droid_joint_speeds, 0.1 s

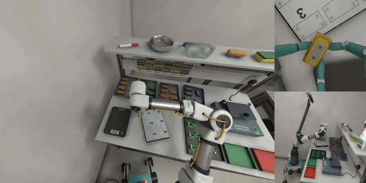R joints 144 32 -96 107 123 -95 -44, 574 -70 75, -1 -2 -100, -48 88 -2, 36, tips 0 -28 199, 19 13 199, -19 13 199. Torso joints 141. Base. Camera 314 -17 737, 56 -9 -82, -16 -99 0

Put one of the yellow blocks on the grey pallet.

[0.31, 0.43, 0.15, 0.78, 0.38, 0.07, 1.19, 0.88, 0.000, 0.000, 0.000, 0.000, 0.000, 0.000, 0.000, 0.000, 0.000, 0.001, 0.000, 0.000, 0.00]
